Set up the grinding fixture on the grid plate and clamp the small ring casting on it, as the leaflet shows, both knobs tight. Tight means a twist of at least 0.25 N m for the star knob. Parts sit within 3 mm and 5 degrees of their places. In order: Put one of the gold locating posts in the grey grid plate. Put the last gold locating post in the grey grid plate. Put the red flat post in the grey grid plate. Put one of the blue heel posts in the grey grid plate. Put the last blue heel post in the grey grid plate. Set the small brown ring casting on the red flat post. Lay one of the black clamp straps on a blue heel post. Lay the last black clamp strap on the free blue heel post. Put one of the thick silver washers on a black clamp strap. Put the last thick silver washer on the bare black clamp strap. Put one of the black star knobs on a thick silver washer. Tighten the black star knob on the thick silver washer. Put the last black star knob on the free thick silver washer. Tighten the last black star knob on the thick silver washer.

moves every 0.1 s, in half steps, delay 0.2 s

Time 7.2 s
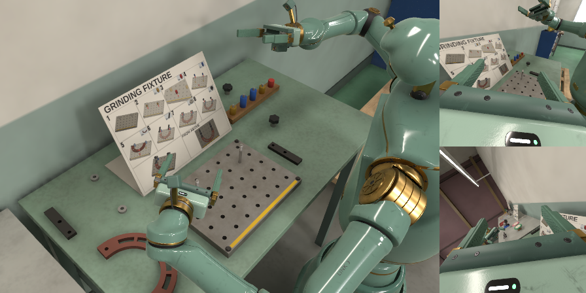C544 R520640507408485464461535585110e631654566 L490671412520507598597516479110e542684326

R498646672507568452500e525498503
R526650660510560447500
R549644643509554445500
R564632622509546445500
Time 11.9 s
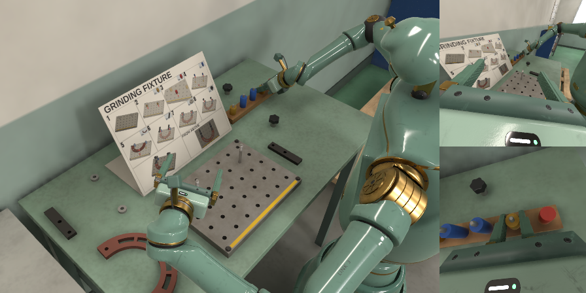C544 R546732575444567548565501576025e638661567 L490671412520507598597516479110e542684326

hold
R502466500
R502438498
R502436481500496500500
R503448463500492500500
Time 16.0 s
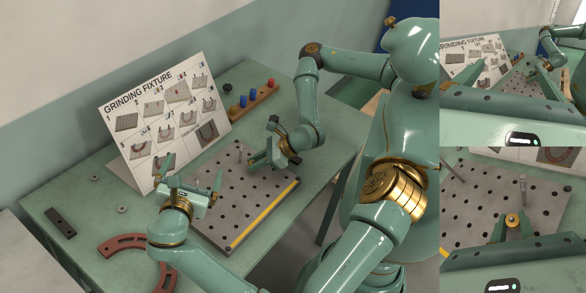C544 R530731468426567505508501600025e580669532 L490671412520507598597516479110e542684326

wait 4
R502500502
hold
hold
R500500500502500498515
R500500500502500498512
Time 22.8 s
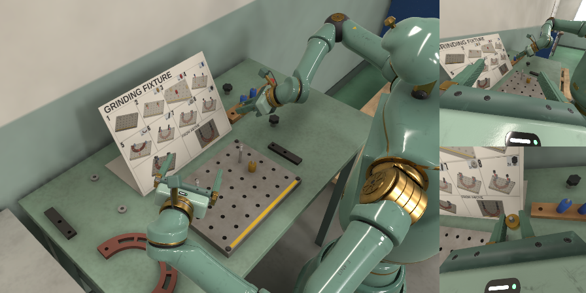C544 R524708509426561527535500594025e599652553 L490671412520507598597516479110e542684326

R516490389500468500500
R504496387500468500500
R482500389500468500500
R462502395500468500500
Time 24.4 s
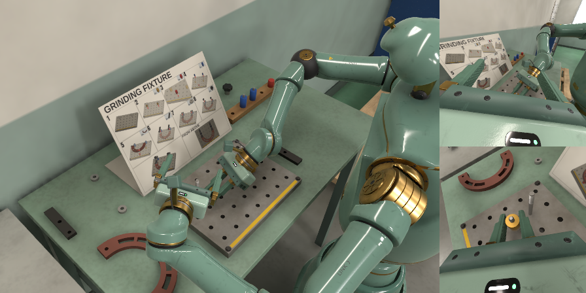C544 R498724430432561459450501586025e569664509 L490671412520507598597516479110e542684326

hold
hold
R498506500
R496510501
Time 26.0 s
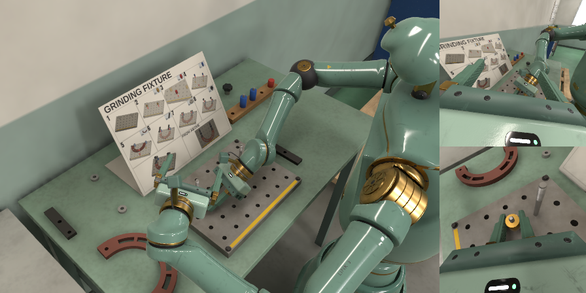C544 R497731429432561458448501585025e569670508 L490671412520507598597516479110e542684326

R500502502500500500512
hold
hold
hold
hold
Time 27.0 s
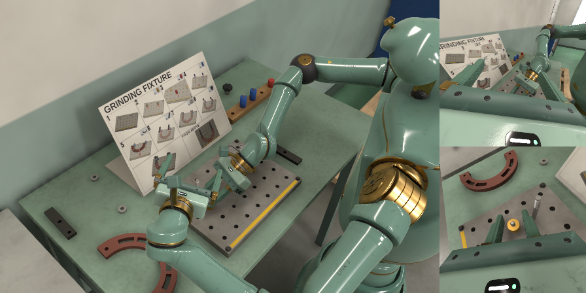C544 R498721429432560459449501586037e569662511 L490671412520507598597516479110e542684326

R587492546500524500500
R596490552500526500500
R595490554500526498500
R587492566500528498500
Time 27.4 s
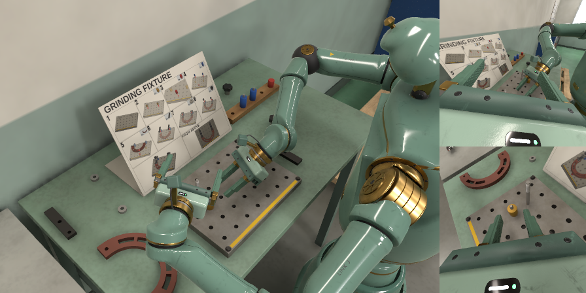C544 R513719438427561469461501592043e573663522 L490671412520507598597516479110e542684326

R576494581500530498500
R558496594500530498500
R540498604500530498500
R527502611502528498500
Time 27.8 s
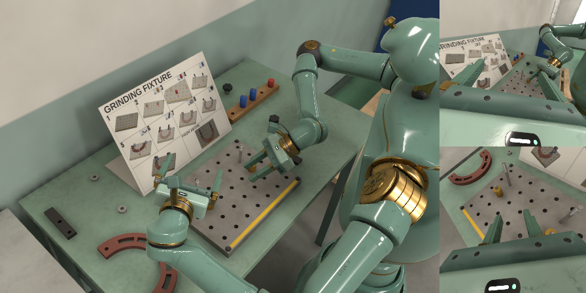C544 R531717453423562483481502598043e580665533 L490671412520507598597516479110e542684326

R519502614502528498500
R516500617500528498500
R515500615500528498500
R517500615502528500500e568486554
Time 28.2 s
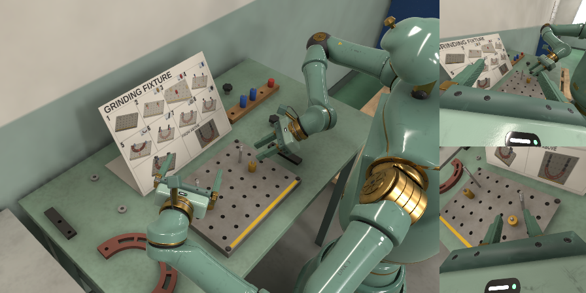C544 R536717476422563499501503600043e592664547 L490671412520507598597516479110e542684326

R518502617502528500500e572484551
R517500615502526498500
R517500615502526498500
R517500613500526498500
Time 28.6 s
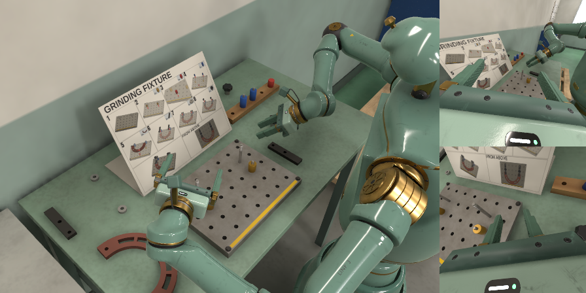C544 R539717501424563514521502598043e608661559 L490672412520507598597516479110e542684326

R519500613500528498500
R519498613500528498500
R519498613502526498500
R519500613502526498500
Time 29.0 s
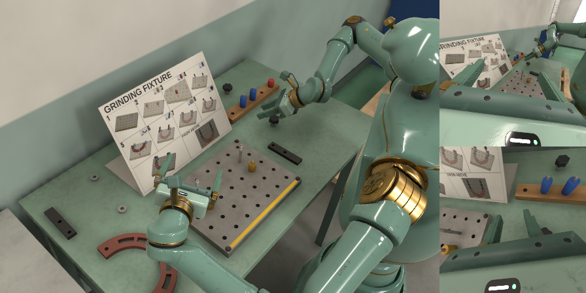C544 R543717525429565529539502592043e625660565 L490671412520507598597516479110e542684326

R519500613500526500500e557490509
R519498613500526500500
R521498612502526498500
R525502611502528498500
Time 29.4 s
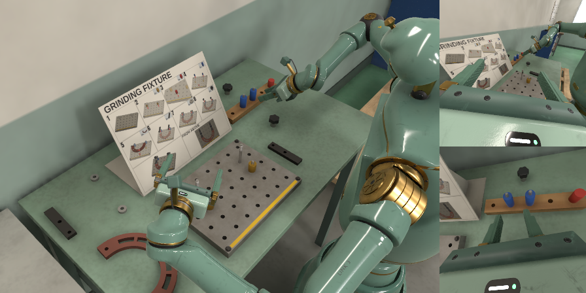C544 R546717549436565541556502583043e637658567 L490671412520507598597516479110e542684326

R528506609500528498500
R532512606500526498500
R533514601502524500500
R528512576502520500500
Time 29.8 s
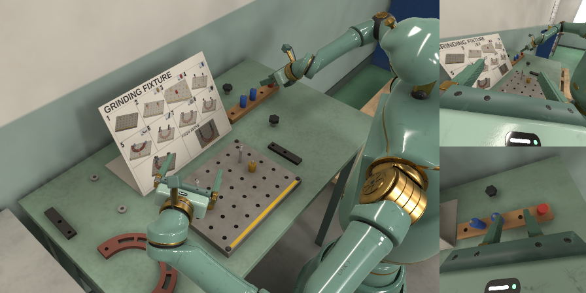C544 R551718573447566553571501570043e645659568 L490671412520507598597516479110e542684326

R520508547500512500500
R508502521500506500500
R503500505
hold
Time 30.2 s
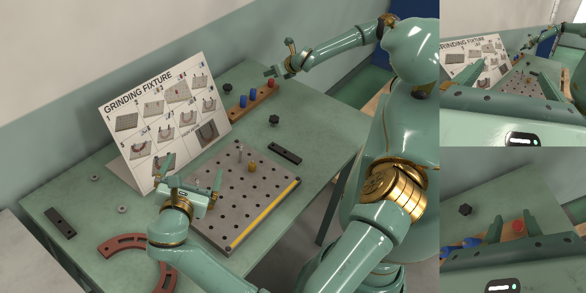C544 R556721588454566559579501561043e648659567 L490671412520507598597516479110e542684326

hold
R499524496e488500500
R499548496
R499550496
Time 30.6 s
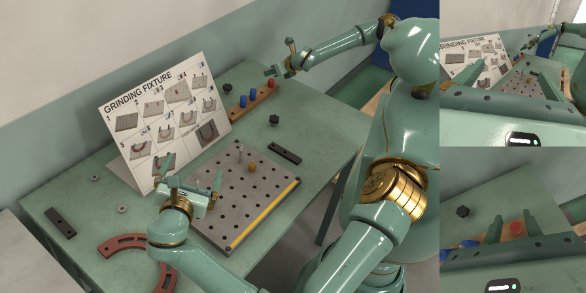C544 R556723588454566559580500561043e647659568 L490671412520507598597516479110e542684326

R502540498
R502524498
R502514500
hold
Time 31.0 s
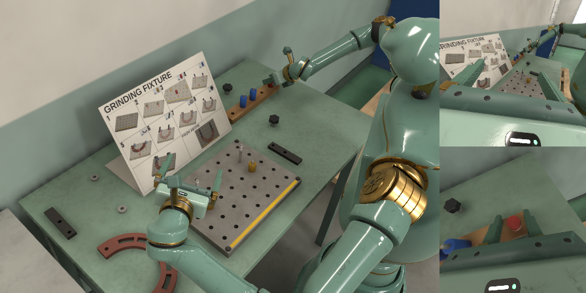C544 R556732587455566559580500560043e644662567 L490671412520507598597516479110e542684326

R502500500
hold
R502498500500500500460
R500500500500500500460
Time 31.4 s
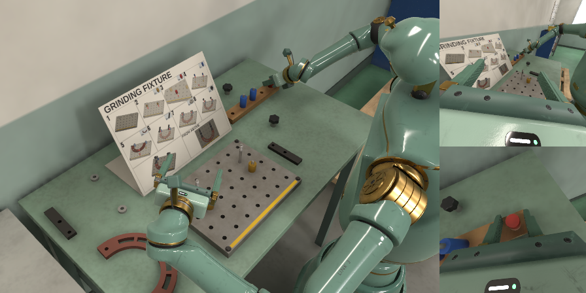C544 R556732587454566559580501561043e644662567 L490671412520507598597516479110e542684326

R500500500500500500472
hold
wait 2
R500468500
R499440496500498500500
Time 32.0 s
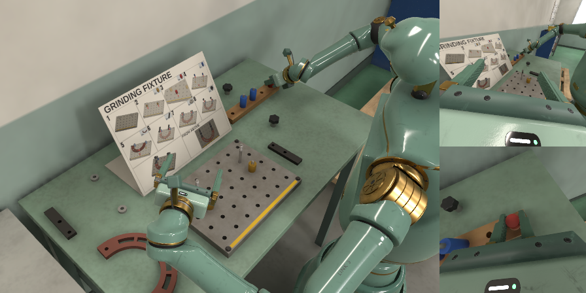C544 R556732587454566559580500561025e644662567 L490671412520507598597516479110e542684326

R495446475500492502500
R492472449500486502500
R486484419500478500500
R480482400500472500500e488492500
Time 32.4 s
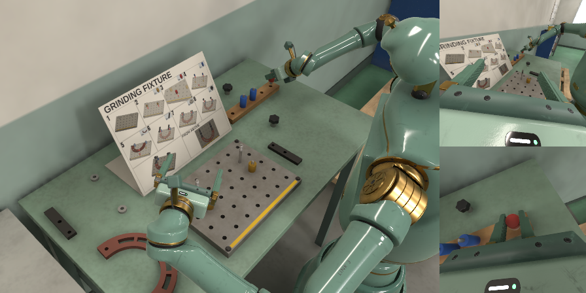C544 R555723582451566557576501565025e647660567 L490671412520507598597516479110e542684326

R480480390500470500500
R479480388500470500500
R479482388500470500500
R480484390500470500500
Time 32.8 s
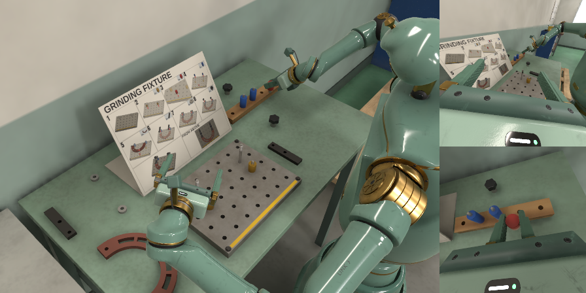C544 R551719559440566545561501580025e643659568 L490671412520507598597516479110e542684326

R479486388498468500500e452492495
R481490386498468500500
R481494386500470500500
R483496385500470500500
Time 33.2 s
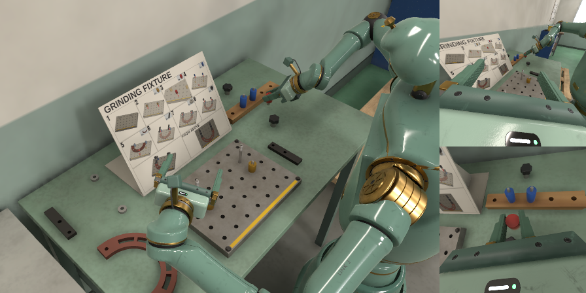C544 R547716535431566530541501591025e633658567 L490671412520507598597516479110e542684326

R481496386498468500500
R483498385498468500500
R483500385500470500500e419502472
R483498385500470502500e417502464
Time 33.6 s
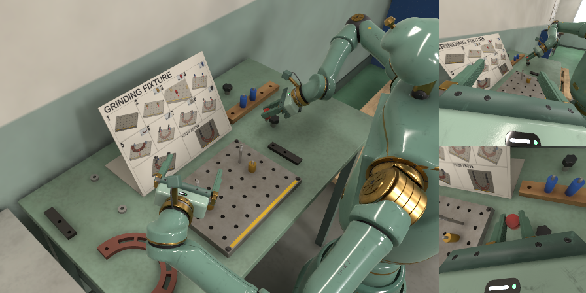C544 R543716511426566514519501598025e618659563 L490671412520507598597516479110e542684326

R483498385498470500500e423504461
R485500385498468500500e425506454
R485506387500468500500
R485510387500470500500
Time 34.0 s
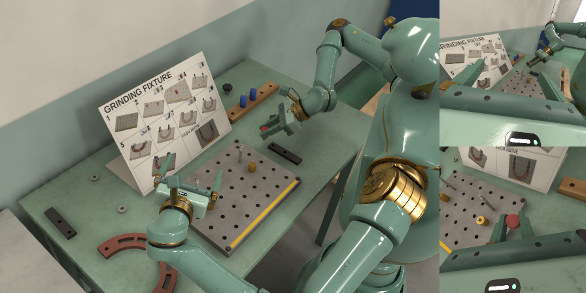C544 R540716486425566497497501600025e600660554 L490671412520507598597516479110e542684326

R485512387500470500500
R487514386498468500500
R488516388498468500500
R486518391498470500500
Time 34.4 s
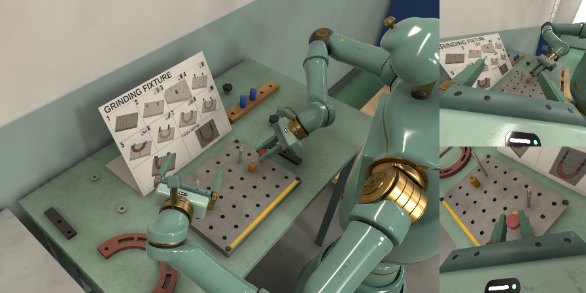C544 R536719462428566480475501597025e586663541 L490671412520507598597516479110e542684326

R486520391500470500500
R487518395500470502500
R492514420498476502500
R496508450498486500500
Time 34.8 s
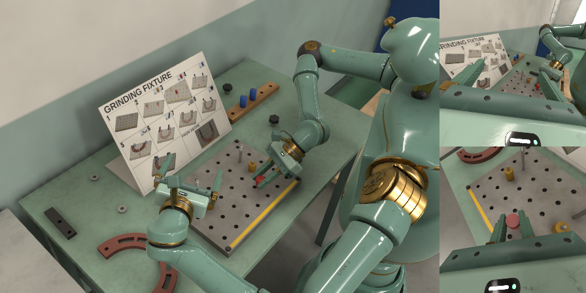C544 R533723438434566465454501589025e575666526 L490671412520507598597516479110e542684326

R498502478500494500500
hold
hold
hold
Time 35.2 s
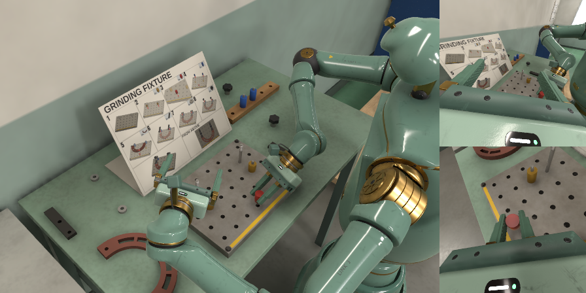C544 R533725431436566460448501586025e573667521 L490671412520507598597516479110e542684326

hold
R502508502
R502516500498500502500
R502516500
R502514500
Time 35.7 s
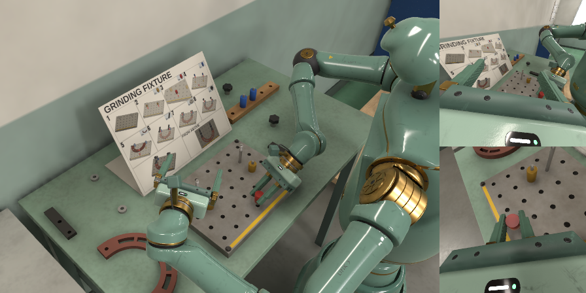C544 R533727431436565460448501586025e574669521 L490671412520507598597516479110e542684326

R502516502
R502518500
R500514500
R500508500
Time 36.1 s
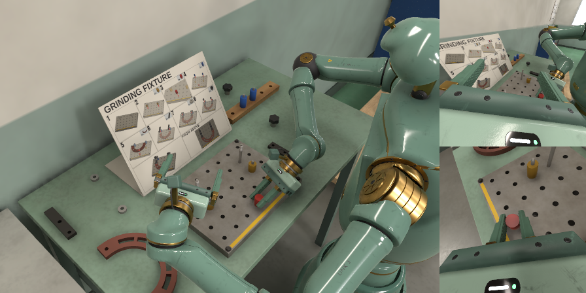C544 R533730431435565460448501586025e574672521 L490671412520507598597516479110e542684326

hold
hold
hold
R502502500500500500515
R502502500500500500512
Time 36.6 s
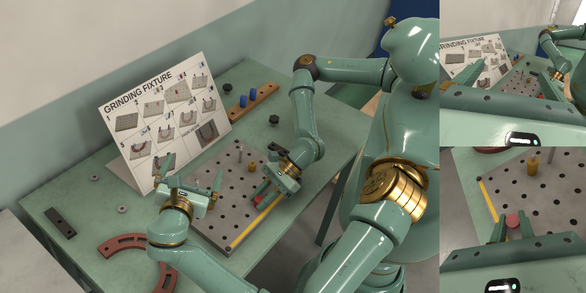C544 R533731431435565460448501586025e574673521 L490671412520507598597516479110e542684326

R500500500
hold
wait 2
R500460500
R501428506
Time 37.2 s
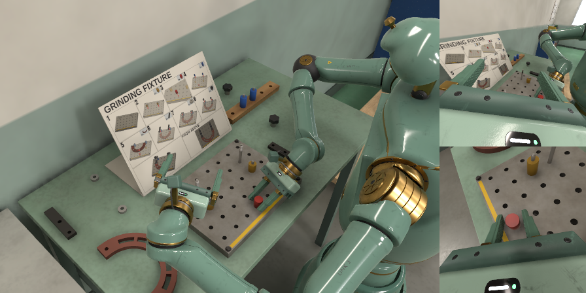C544 R533731431435565460448501586037e574673521 L490671412520507598597516479110e542684326

R501438526500506500500
R502468551500512500506
R500478580500518500500
R500474602500524500500
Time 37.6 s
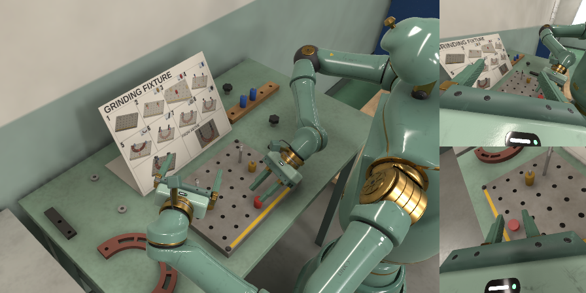C544 R533721435434565462451501587039e575664526 L490671412520507598597516479110e542684326

R502472610500526500500
R502472612500526500500
R502478612502526500500
R503482614502526500500
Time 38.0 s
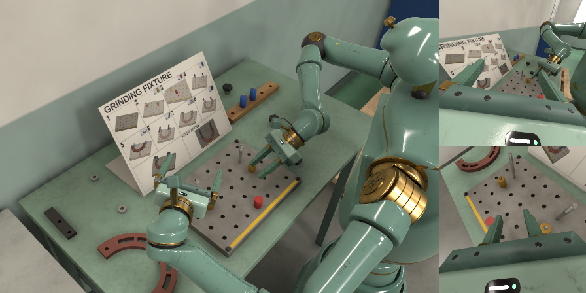C544 R533715456429565473466501594043e585659541 L490671412520507598597516479110e542684326

R503488616500526500500
R503492616500528500500
R503496616500528498500
R503500616502526500500
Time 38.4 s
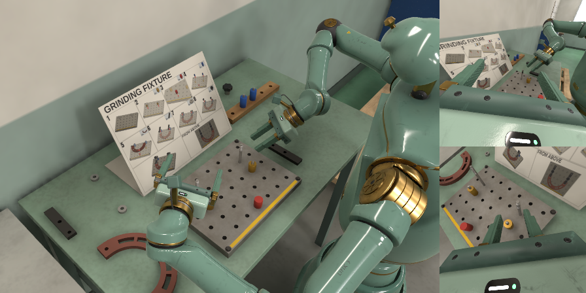C544 R533712480425565487484501599043e600656554 L490671412520507598597516479110e542684326

R503500616502526500500
R503500616500526500500
R505502615500526500500
R505504615502526500500
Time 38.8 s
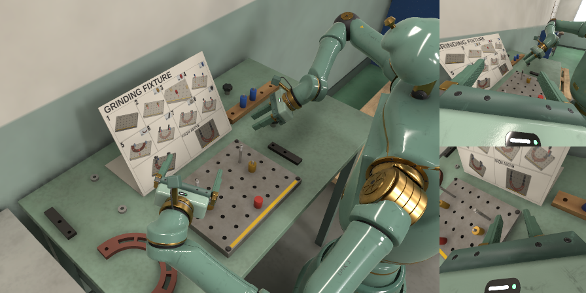C544 R534711505424565502504501600043e616655562 L490671412520507598597516479110e542684326

R505506615502526500500e554496516
R507508613500526500500e549498510
R507512613500526500500e542502508
R507512613500526500500
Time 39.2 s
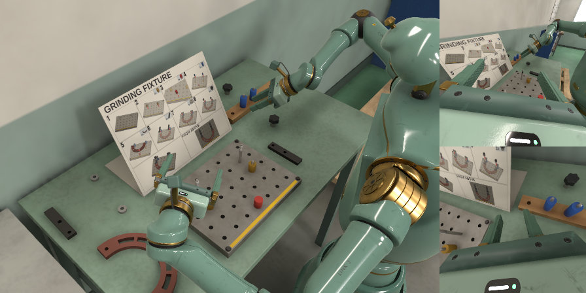C544 R535713530426565516522501597043e629655566 L490671412520507598597516479110e542684326

R507514613500526500500
R507512607502526500500
R507510582502520500500
R504506552500512500500
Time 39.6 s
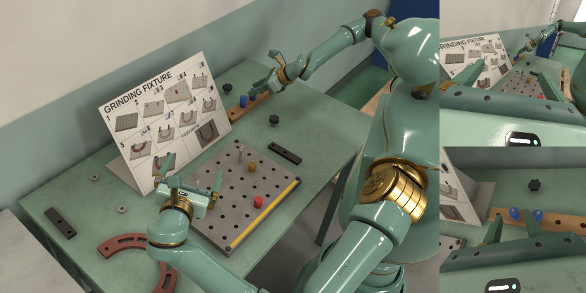C544 R535716554430565530541501591043e636656567 L490671412520507598597516479110e542684326

R503502524500506500500
hold
hold
hold
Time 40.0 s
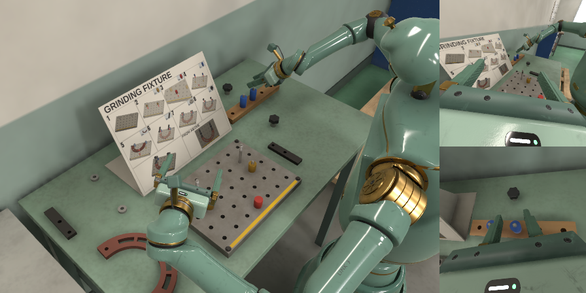C544 R536717564433565536548501588043e637657567 L490671412520507598597516479110e542684326

hold
R500524498500500502500
R499546496
R499550496500500502500
R500538498
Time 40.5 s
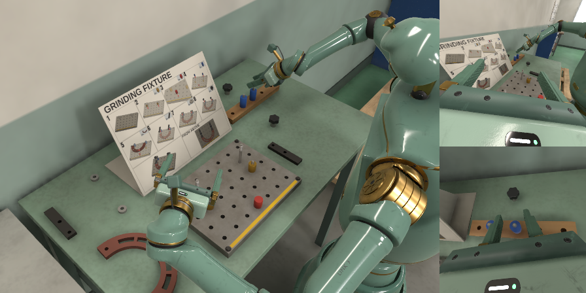C544 R536721564433565536548501588043e635659567 L490671412520507598597516479110e542684326

R502524500
R502512500
hold
hold
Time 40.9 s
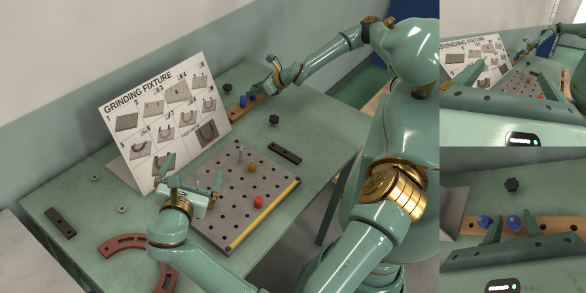C544 R536728563433564536548501588043e634662567 L490671412520507598597516479110e542684326

R500500500500500500460
R502500500500500500460
R502498500500500500466
hold
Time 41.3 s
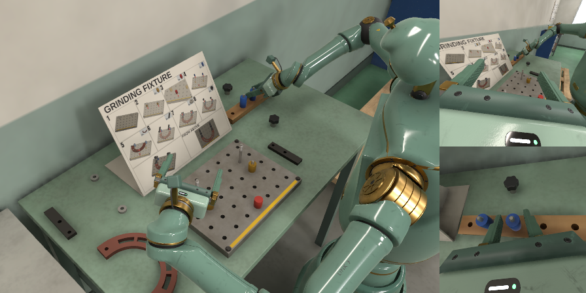C544 R536728563432564536548501588025e634662567 L490671412520507598597516479110e542684326

R500498500
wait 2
R502466500
R502436498e515468503
R500434490500492500500e519468502
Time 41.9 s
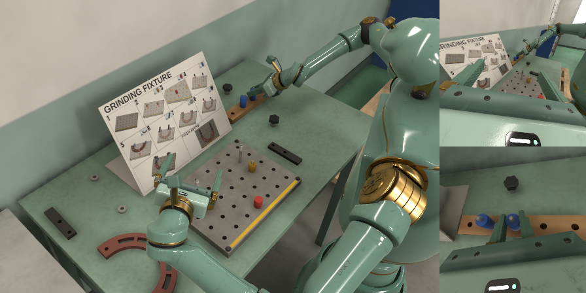C544 R536728563433565536548501588025e635661567 L490671412520507598597516479110e542684326

R497448476500482500500e516478501
R498462449500474500500e515482501
R498470421500468500500
R497482403500464500500
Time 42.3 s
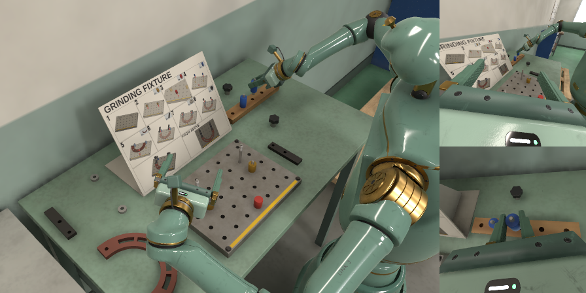C544 R536715560430564530540501592025e638656567 L490671412520507598597516479110e542684326

R496492391500464500500
R495498387500464500500
R493498387500464500500
R488498388500464500500
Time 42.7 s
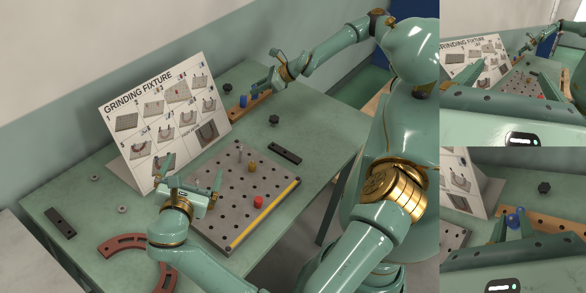C544 R535712538424564511515501599025e635655567 L490671412520507598597516479110e542684326

R478500390500464500500e438490488
R463502397500464500500
R450506404500464500500
R444514407498464500500
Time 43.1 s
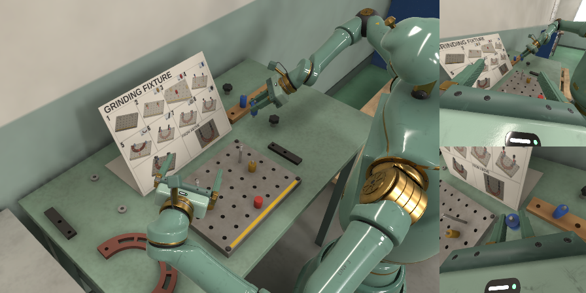C544 R531713515424565491489500599025e622654564 L490671412520507598597516479110e542684326

R443522410498464500500
R444528413500464500500
R446528417500466500500
R461522439500476500500
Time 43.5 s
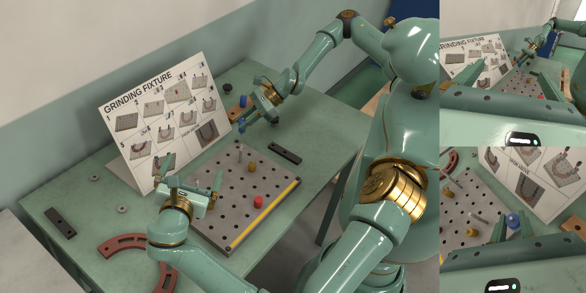C544 R519717495430565471463501593025e603653556 L490671412520507598597516479110e542684326

R476512462500486500500
R491504484500492502500
hold
R500498502500500500500
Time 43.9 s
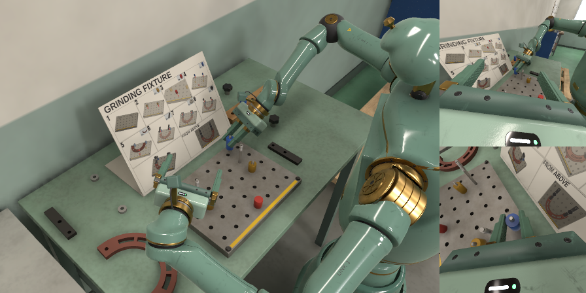C544 R512721483435565460448501586025e594652549 L490671412520507598597516479110e542684326

R500498502
hold
R502500500
R501504496498500502500
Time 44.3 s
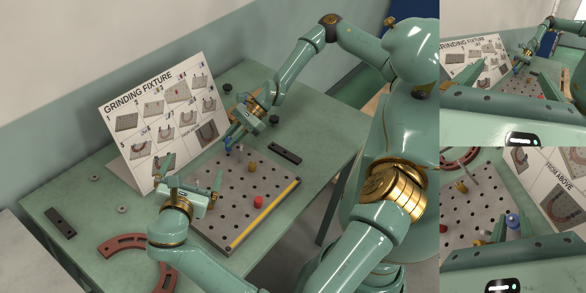C544 R511721483435565460448501585025e593652549 L490671412520507598597516479110e542684326

R501506494499500504500
R501506496
R502506498
R502508500
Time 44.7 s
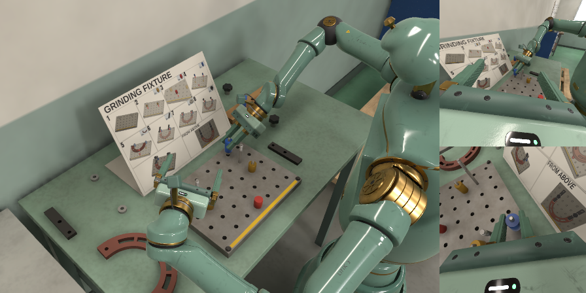C544 R511723482434564459448500585025e594656549 L490671412520507598597516479110e542684326

R500510500
R500516500
R500518500
R502512500
